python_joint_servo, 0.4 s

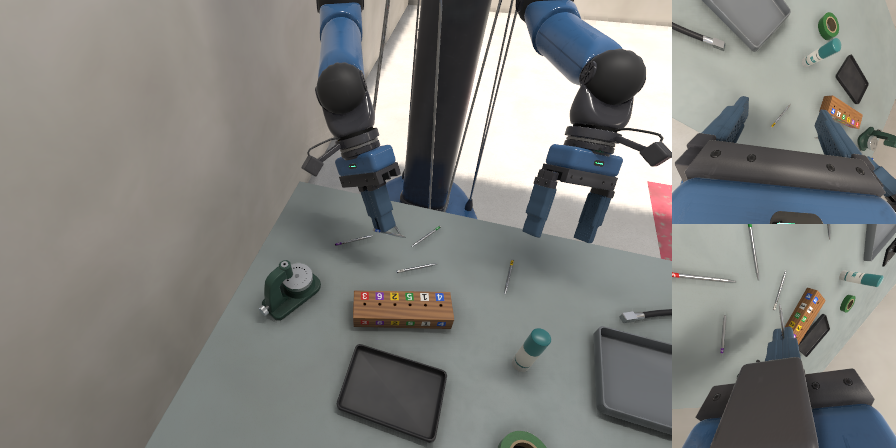R joints -25 8 88 18 -63 -138, 533 61 95, 37 48 -80, 24 78 58, 3. L joints 22 -15 115 13 -64 -164, 462 319 115, 61 3 -79, 51 -77 37, 94. Torso joints 768. Camera 946 198 610, -56 -31 -76, -42 91 -6
right.servo_j([-0.432, 0.143, 1.529, 0.315, -1.103, -2.406])
right.gripper.move(0.003)
left.servo_j([0.376, -0.253, 2.001, 0.220, -1.123, -2.855])
left.gripper.move(0.094)
torso.move(0.768)

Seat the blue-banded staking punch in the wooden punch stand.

right.servo_j([-0.642, 0.251, 1.350, -0.061, -0.803, -2.518])
right.gripper.move(0.000)
left.servo_j([0.377, -0.254, 2.001, 0.221, -1.123, -2.856])
